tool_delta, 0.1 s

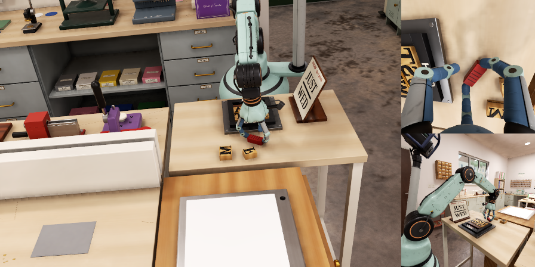R 110 877 1281, 9 99 15, -52 17 -84, 50, tips 0 -27 144, 34 13 146, -33 13 146. Base. Camera 904, -6 55 83, 100 10 0

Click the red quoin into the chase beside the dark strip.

R500500498500500500485t500500500i485497496m516497496 B500500500
